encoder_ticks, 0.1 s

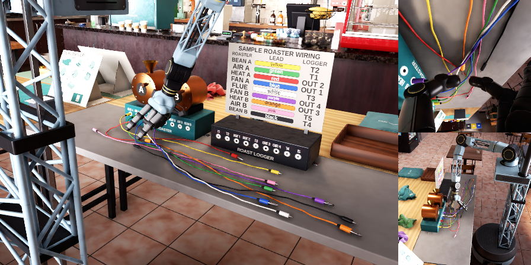R joints 20 85 27 107 -67 7 -133, 525 173 72, -12 39 -91, -99 -13 8, 17, tips 0 -21 158, 30 124 157, 0 19 160, -30 125 157. Torso joints 825. Base. Camera -430 -819 586, 73 58 -36, 62 -78 3
2271,3010,2358,3262,1288,2126,539,17,0,-21,158,30,124,157,0,19,160,-30,125,157,825,0,0,2048

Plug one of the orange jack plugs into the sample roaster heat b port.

2259,3011,2354,3259,1290,2120,547,16,0,-21,158,30,124,157,0,19,160,-30,125,157,825,0,0,2048
